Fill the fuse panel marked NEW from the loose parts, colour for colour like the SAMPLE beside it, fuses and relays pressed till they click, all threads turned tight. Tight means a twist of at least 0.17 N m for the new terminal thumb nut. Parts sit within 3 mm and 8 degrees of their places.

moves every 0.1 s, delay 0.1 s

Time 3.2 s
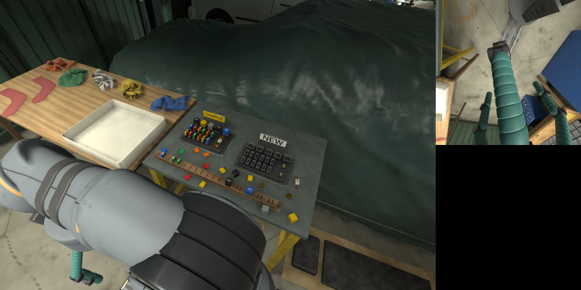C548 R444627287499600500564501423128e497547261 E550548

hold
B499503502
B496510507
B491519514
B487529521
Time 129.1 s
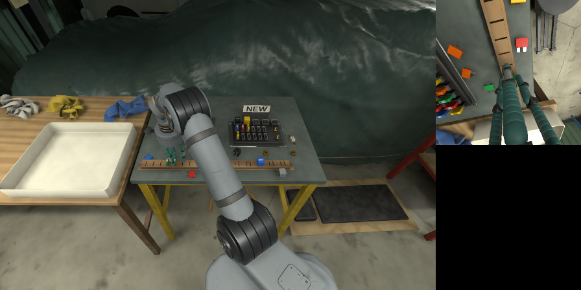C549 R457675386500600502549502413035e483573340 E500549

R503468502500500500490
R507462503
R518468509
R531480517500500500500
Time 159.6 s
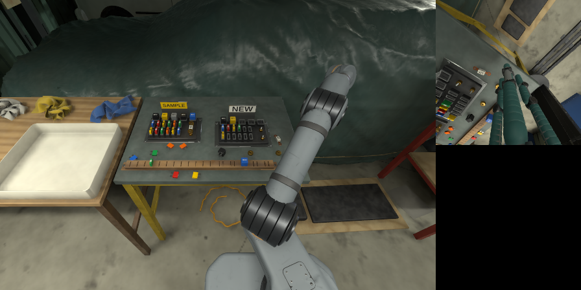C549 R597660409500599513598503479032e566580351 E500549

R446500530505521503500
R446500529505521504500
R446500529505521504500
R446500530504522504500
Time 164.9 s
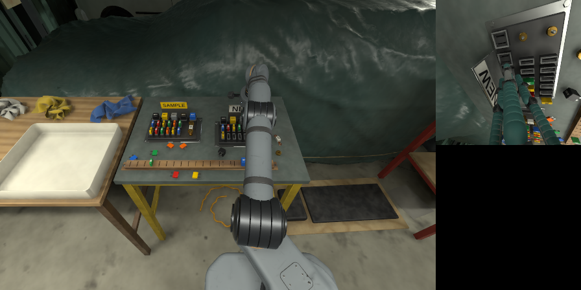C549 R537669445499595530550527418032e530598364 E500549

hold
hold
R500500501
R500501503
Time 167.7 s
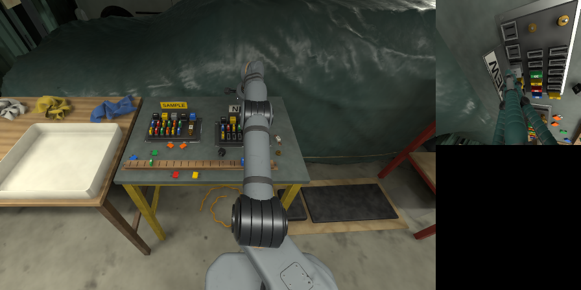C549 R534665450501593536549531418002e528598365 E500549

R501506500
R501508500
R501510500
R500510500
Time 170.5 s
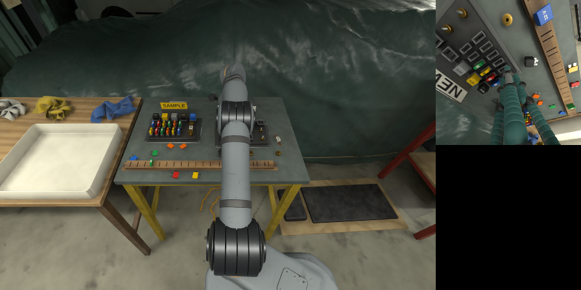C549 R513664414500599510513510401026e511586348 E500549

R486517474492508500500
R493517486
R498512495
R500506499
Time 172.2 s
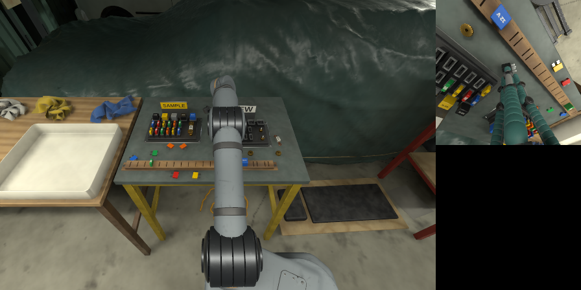C549 R506673402500600499499499400013e506588345 E500549

R500506501501499500500
R500505502
R500505501
R500504501
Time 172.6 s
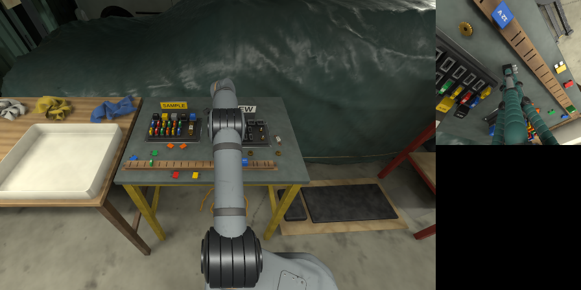C549 R506675403500600500500500400006e506589345 E500549

R500504500
R500503500
R500503500
R500502500
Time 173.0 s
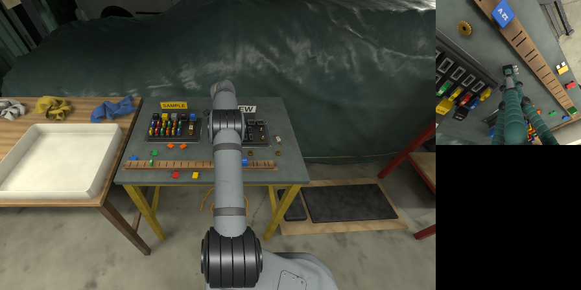C549 R506677403500600500500500400006e506590345 E500549

R500502500
R500503500
hold
R500500500
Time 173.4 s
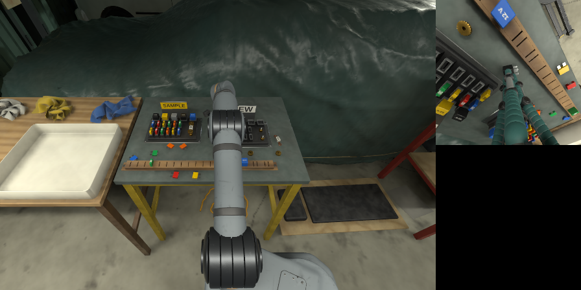C549 R506678403500600500500500400006e506591346 E500549

hold
hold
hold
hold
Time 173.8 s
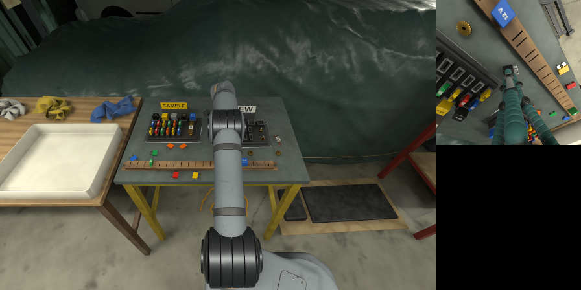C549 R506677403500600500500500400006e506591345 E500549

hold
R500502500
R500503500500501500500
R501503499500508499500
R502503499500517499500
R505503499499527500500
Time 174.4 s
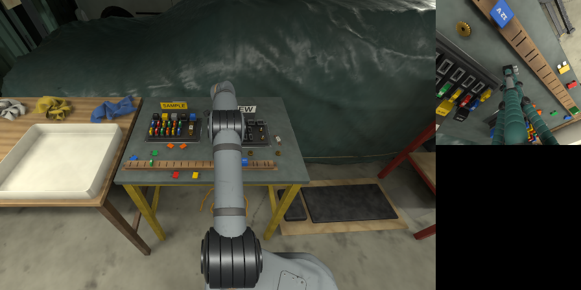C549 R506678403500600501496501400005e506591345 E500549

R507503499499535500500
R508503499500540499500
R507503498500539499500
R505503498499532499500
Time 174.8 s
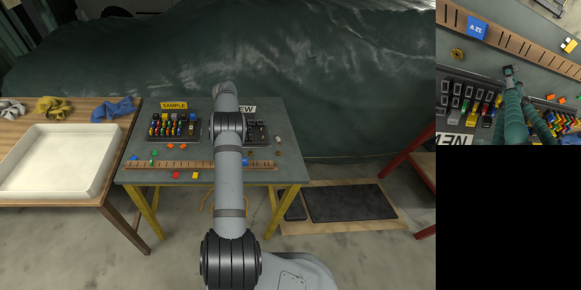C549 R508678403500600500451500413005e507592344 E500549

R504503498499523500500
R503503499500512500500
hold
R501503499499501499500
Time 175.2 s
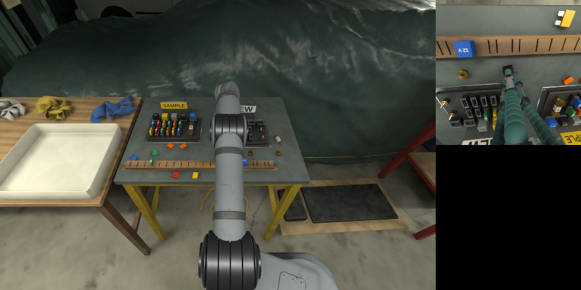C549 R510678402500600501424500435005e507593344 E500549

hold
hold
R502494500499499503500
R503487500499497506500e511494503
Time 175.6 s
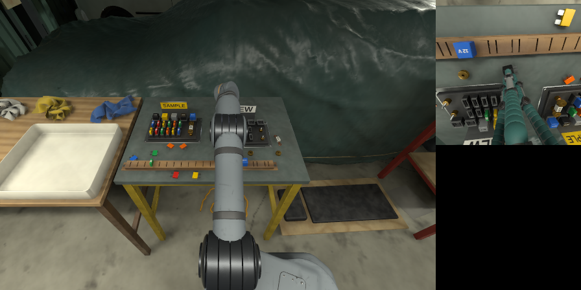C549 R510678402500600500424500436005e507593344 E500549

R506486501499493513500e522495506
R507491500498489520500
R510496502499487525500
R509501502500485527538
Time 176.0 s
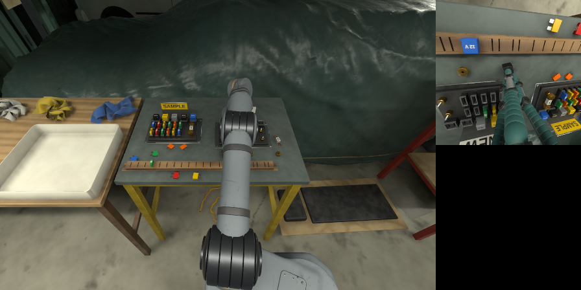C549 R512674402483598498432486428006e516592347 E500549

R509501503502486529500
R508501502503487529500
R509504501504488528500
R508506502505490525500
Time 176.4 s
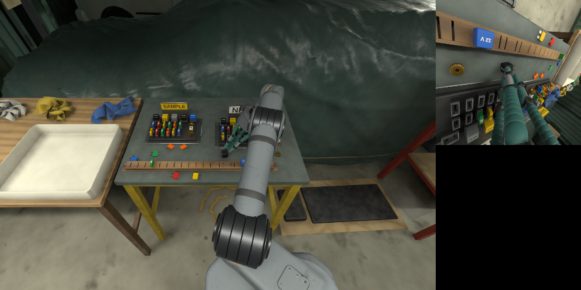C549 R515674403447584492458466416021e536597355 E500549

R506507502504494518500
R503505500503497511500
R500503499502499505500
hold
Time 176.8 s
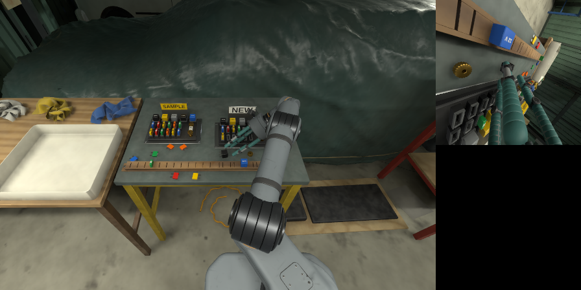C549 R518677403427568489478462410044e549606360 E500549

R500501500500500500500
hold
hold
hold
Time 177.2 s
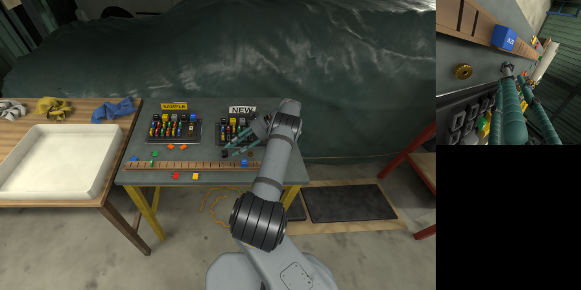C549 R518677403426567489479462410044e550607360 E500549

hold
R497501501500497500500
R494503500500495500500
R490506500500495500500
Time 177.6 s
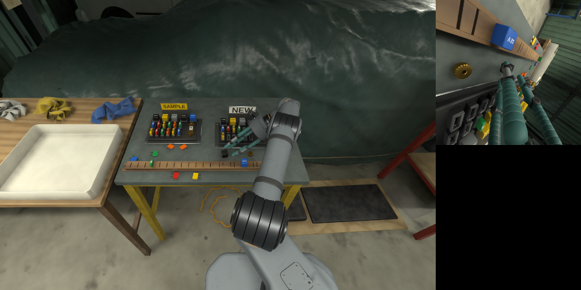C549 R517678403427567487481462409044e550607361 E500549

R487506498500496500500
R488505498
R492504498501499500500
R497503499
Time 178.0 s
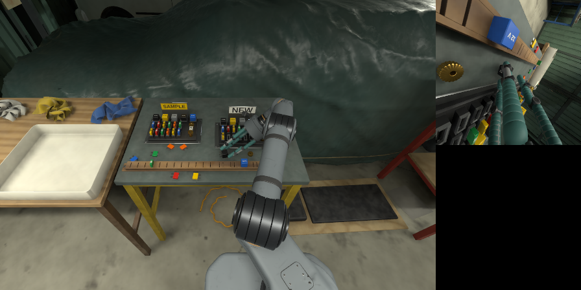C549 R512680402428567484486462408044e547609363 E500549

R499502500
hold
R500501500
R500501500500500500488
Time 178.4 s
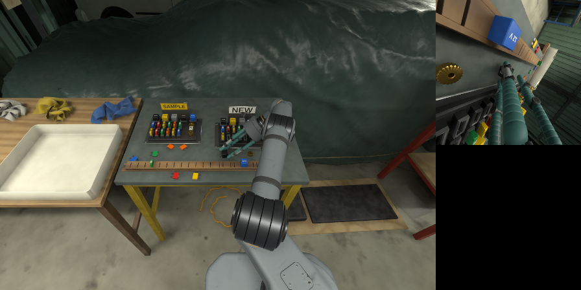C549 R512681402427567484486463408044e547610362 E500549

hold
hold
hold
hold
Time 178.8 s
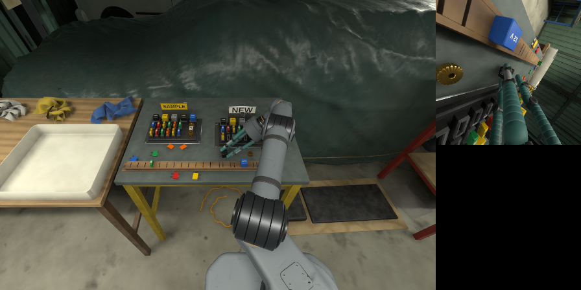C549 R512681402427567484486463408034e547610363 E500549

hold
R500491499503498499497
R500483499507494496500
R500483497514487492500
R501490495520480488500
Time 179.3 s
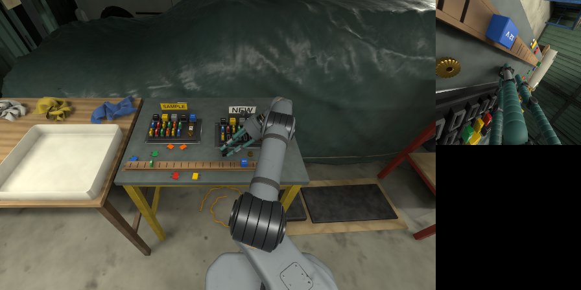C549 R512678402430570485488468406033e545606361 E500549

R501495495523475486500
R501498495523472484500
R501499495521470483500
R501499495518469483500e466482479
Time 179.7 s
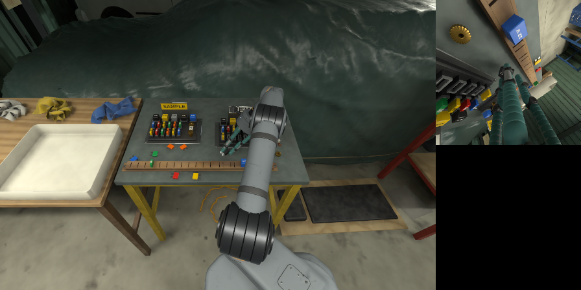C549 R512675400450586490519499402033e533593354 E500549

R501499495515467482500e466486482
R501500495513467481500e466487482
R501502495511468482500e468491481
R501504495508471483500e472493485
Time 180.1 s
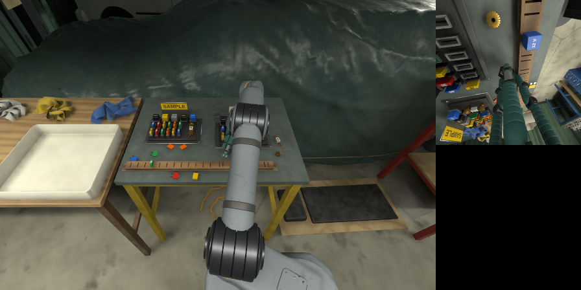C549 R513674398479598495563510423033e519586346 E500549

R501506496505479487500e479498489
R500506498502487492500e487501493
R501503500501494496500
hold
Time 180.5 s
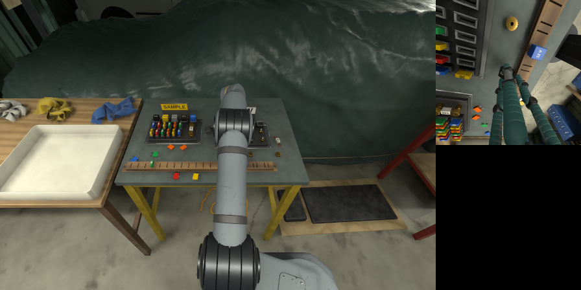C549 R513677397499600500586501448033e510586340 E500549

hold
hold
hold
R500501498
R500502496
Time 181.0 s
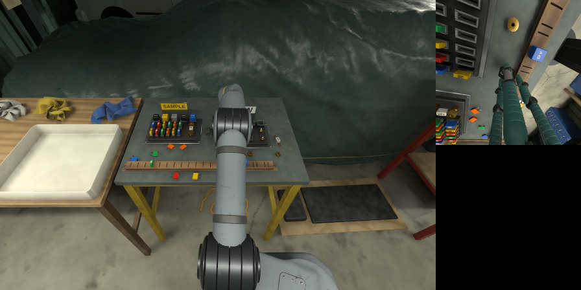C549 R513677396500600500586500450033e509585340 E500549

R500502494
R500500493
R500496492
R500493492
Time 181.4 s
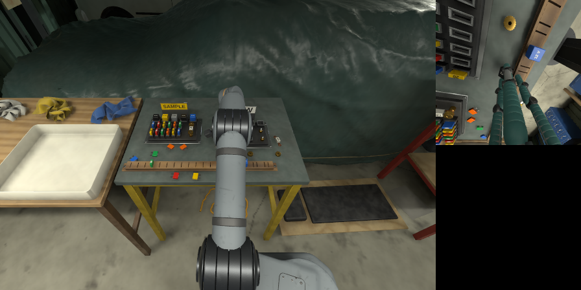C549 R513677394500600500586500450033e509585338 E500549

R500494490499500500500
R500495488
R500496488
R500497489499500500490
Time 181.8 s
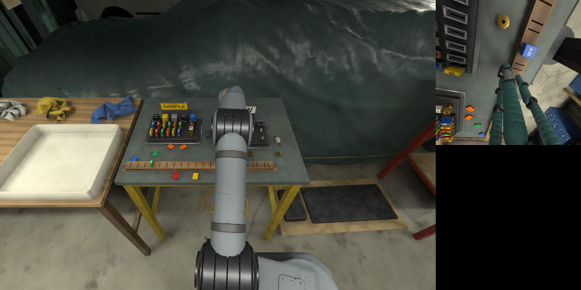C549 R513675390500600501586501449034e509581335 E500549

R500498492
hold
hold
R500498499
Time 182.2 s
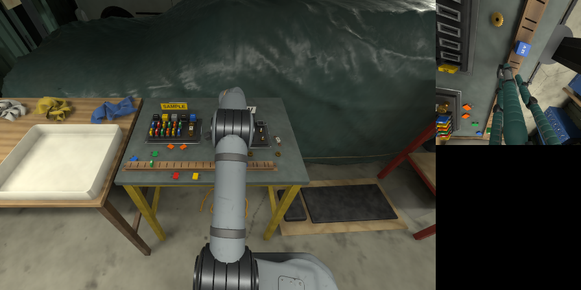C549 R513674388500600501586501450033e508580332 E500549

R500492500
R501484503500498500500
R506476512501491500500
R513474522503484500500
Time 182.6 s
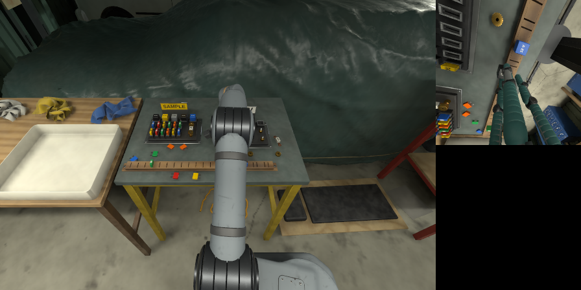C549 R513670388500600500587500451033e509578332 E500549

R520483533505475499500
R526494541506468499500
R529500546507464498500
R530500549509462497500e521514524
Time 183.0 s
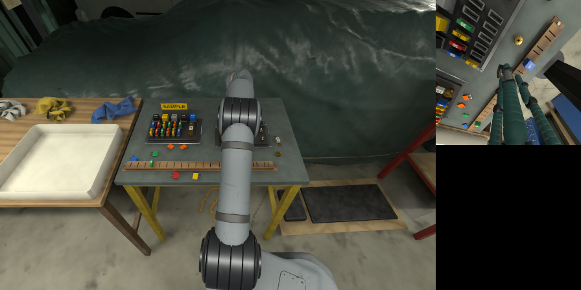C549 R521663401501600506599500483033e514577340 E500549

R530500548509462496500
R529500547509462495500
R530501549509462494500
R530502549509463493500
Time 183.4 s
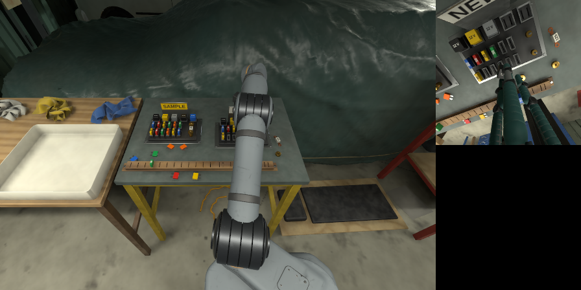C549 R534663421501599517592493538033e523582351 E500549

R528504545509466493500
R524506540508470493500
R516506530506479495500
R509506519504488497500
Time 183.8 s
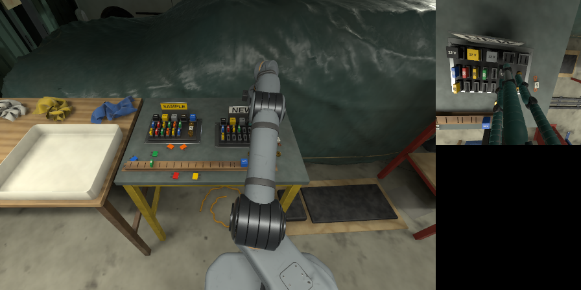C549 R546665439500596527561479577033e535589362 E500549

R503503509503494498500
hold
hold
hold
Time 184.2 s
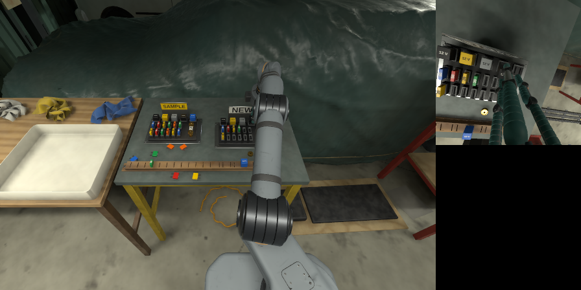C549 R548666444500595530550474582033e537592364 E500549

hold
hold
R500500500
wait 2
R499501499500502497500
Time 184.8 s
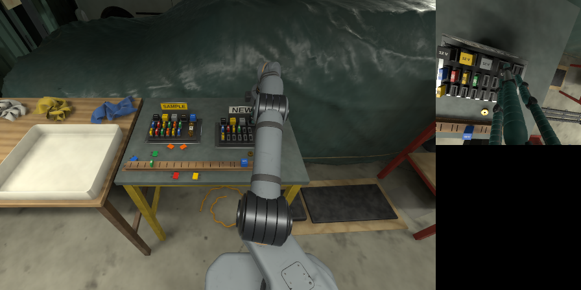C549 R549666444500595530550474582033e537592364 E500549

R498501498501504491500
R497501498501504489500
R497501500
R500503501500501498500
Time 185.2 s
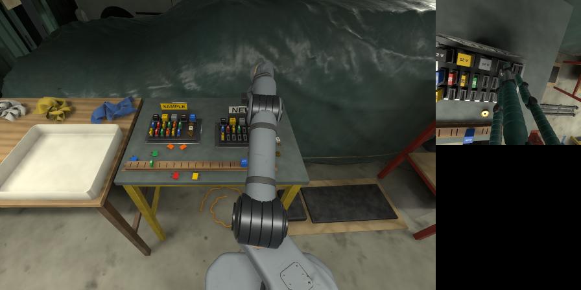C549 R548667444510594531551468580033e532592363 E500549

R503504502
hold
R500501501
hold
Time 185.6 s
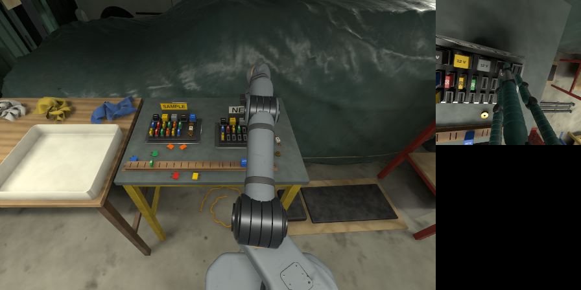C549 R548668444512594531551468579033e531593363 E500549

R498501500
hold
R500501499
R501502499
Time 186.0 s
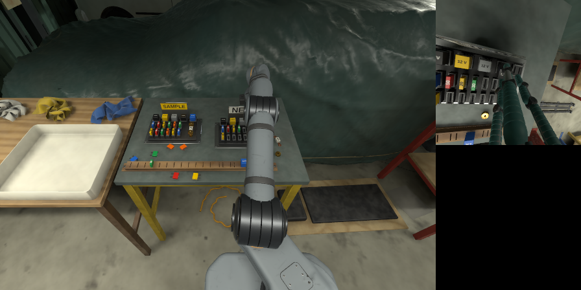C549 R548668444512594531551467579033e531593363 E500549

R500503499e499504499
R499504499
R499504498
R499505497
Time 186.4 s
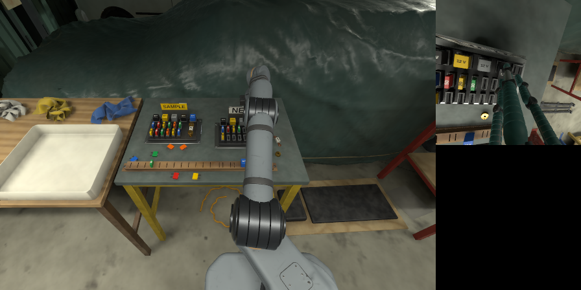C549 R548669444512594531551467579033e530594363 E500549

R499506496
R499507496
R500500500500500500500
hold
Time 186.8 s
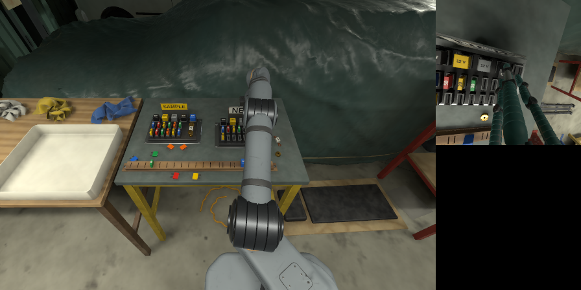C549 R548670444513594533551465579033e530594362 E500549

hold
hold
hold
hold
R500500500499500500510
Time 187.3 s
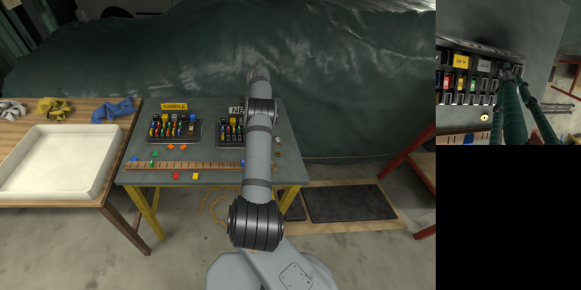C549 R548669444513594533551466579033e530594362 E500549

R500500500499500500508
hold
hold
R500500501
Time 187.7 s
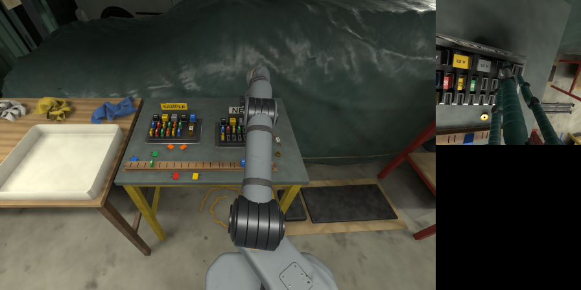C549 R548670444513594532551466579041e530594362 E500549

R500500504
R500500505
R501500505
R500499504
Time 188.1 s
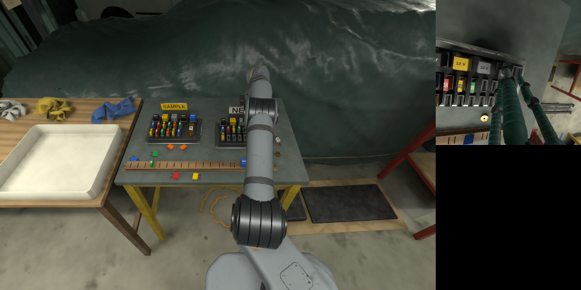C549 R548670445513594532551466579041e531595363 E500549

R500496501
R499492498
R498488496
R498487495500500500460
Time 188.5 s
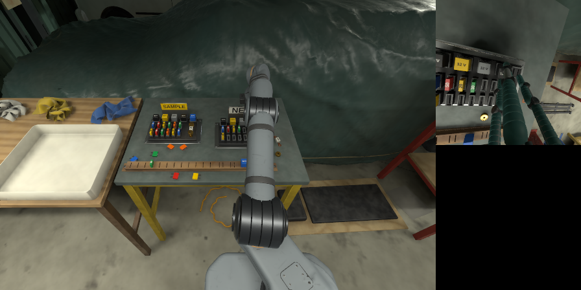C549 R548667445513594532551466579041e531594364 E500549

R499489496
R499494498500500501500
R498499502501499502500
R497502506502498504500
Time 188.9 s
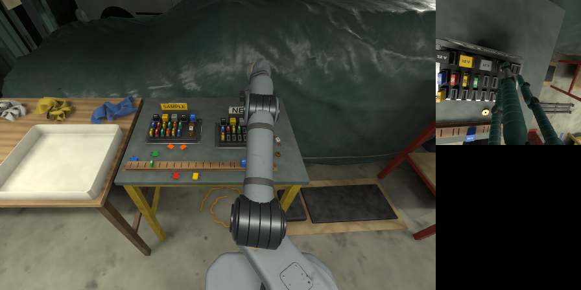C549 R547663444512594533551466579041e530591362 E500549

R497504510503498506500
R497505511503498506500
R497505509502498505500
R497503506502498504500
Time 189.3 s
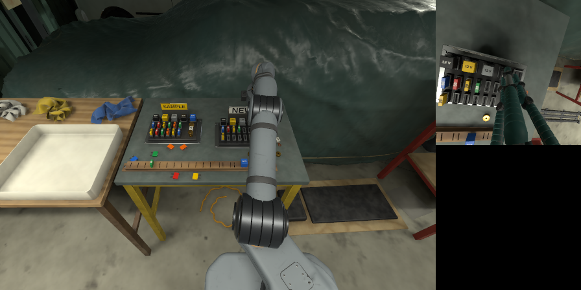C549 R546665448504593536551467579012e533592363 E500549

hold
hold
hold
hold
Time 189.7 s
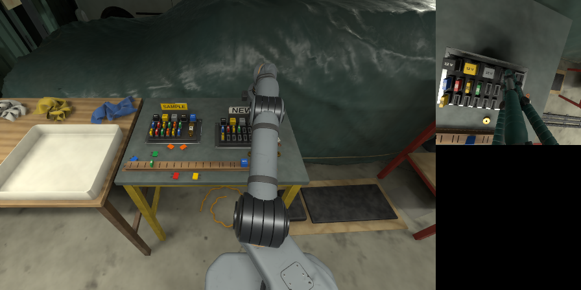C549 R546666449501593537551467580002e535593364 E500549

R500501501
R500503500
R500505500
R500505500
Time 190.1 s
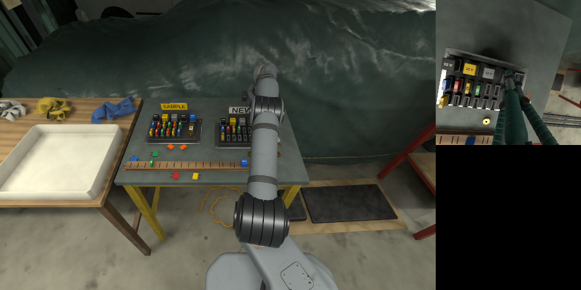C549 R546666449501593537551467580002e535594364 E500549

R500505500
R500506500
R500507499
R500508500
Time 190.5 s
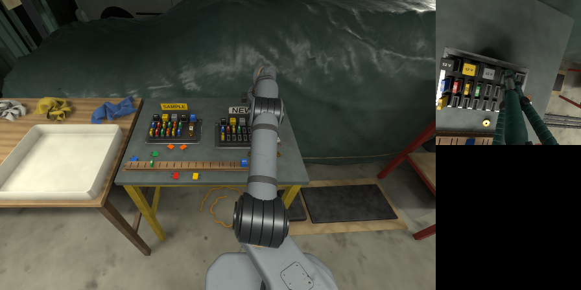C549 R545668450501593538551467580002e535595364 E500549

R500509500
R500511500
R500513499
R499515499
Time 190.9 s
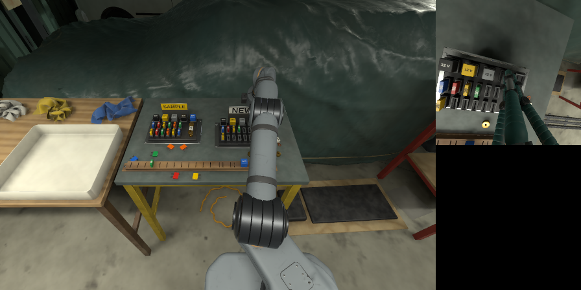C549 R546668450501592539551466579002e534595364 E500549

R499517498
R499519498
R499520497
R499519497
